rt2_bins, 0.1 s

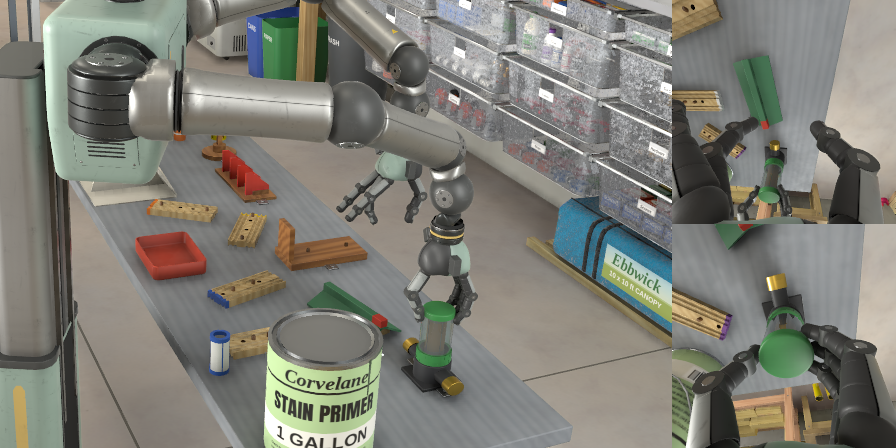R 609 9 1004, 0 0 -100, 96 29 0, 52, tips 0 -33 144, 23 28 146, 0 37 147, -23 29 146. L 536 267 1076, -7 -2 -100, 93 37 -7, 60, tips 0 40 145, 23 -103 129, 0 -38 147, -23 -103 129. Base. Camera 347 -1634 1901, 4 91 -41, 100 -1 6

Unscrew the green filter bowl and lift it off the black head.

0 128 128 128 128 128 169 179 128 128 128 128 128 128 128 128 128 128 128 128 128 128 128 128 128 128 133 128 128 128 128 128 128 128 128 128 128 128 128 128 128 128
